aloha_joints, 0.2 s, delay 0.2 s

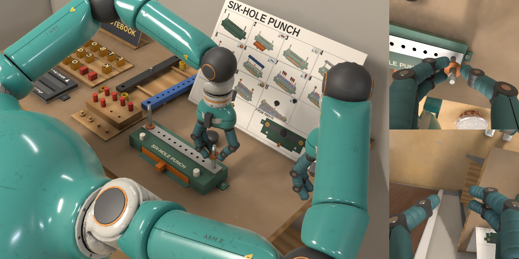R joints 152 112 -93 111 -66 112 109, 381 -413 213, 0 0 -100, -25 97 0, 40, tips 0 -29 146, 12 28 146, -12 28 146. L joints 146 27 -94 87 -62 78 8, 432 -109 88, 0 0 -100, 23 -97 -1, 15, tips 0 17 145, 12 -14 146, -12 -17 147. Torso joints 349. Base. Camera -252 -721 909, 55 54 -64, 71 -71 1
[2.540, 0.476, -1.639, 1.526, -1.083, 1.353, 0.145, 0.12, 0.000, 0.017, 0.145, 0.012, -0.014, 0.146, -0.012, -0.017, 0.147, 2.660, 1.958, -1.618, 1.942, -1.154, 1.958, 1.904, 0.32, 0.000, -0.029, 0.146, 0.012, 0.028, 0.146, -0.012, 0.028, 0.146, 0.349, 0.000, 0.000, 0.000]

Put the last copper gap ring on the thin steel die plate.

[2.515, 0.461, -1.681, 1.548, -1.108, 1.293, 0.159, 0.00, 0.000, 0.011, 0.144, 0.012, -0.009, 0.145, -0.012, -0.013, 0.146, 2.659, 1.959, -1.620, 1.944, -1.155, 1.956, 1.903, 0.32, 0.000, -0.029, 0.146, 0.012, 0.028, 0.147, -0.012, 0.028, 0.147, 0.349, 0.000, 0.000, 0.000]
